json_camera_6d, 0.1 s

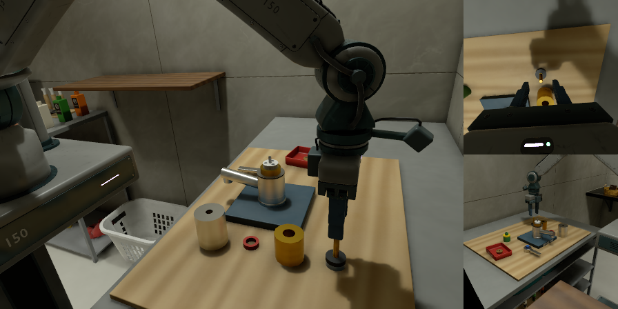R 164 100 456, 9 91 41, -41 41 -82, 48. Base. Camera 392, -10 -91 -40
{"arm": {"position": [0.164, 0.100, 0.456], "rotation": [0.906, 0.090, -0.413, -0.412, 0.407, -0.815], "gripper": 0.048}, "base": [0.000, 0.000, 0.000]}

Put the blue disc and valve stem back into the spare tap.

{"arm": {"position": [0.164, 0.115, 0.462], "rotation": [0.906, 0.091, -0.413, -0.412, 0.407, -0.815], "gripper": 0.048}, "base": [0.000, 0.000, 0.000]}
